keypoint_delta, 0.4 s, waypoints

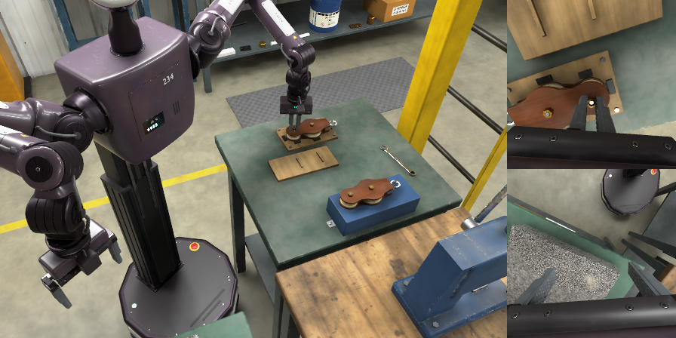R -317 735 412, 0 100 0, 61 0 79, 110. L 144 997 1172, 0 100 0, -100 0 2, 12. Base. Camera 1058, 0 72 69, 100 0 0

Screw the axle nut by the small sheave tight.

R500500500500501499500500499 L500500500490499509507500490 B500500500
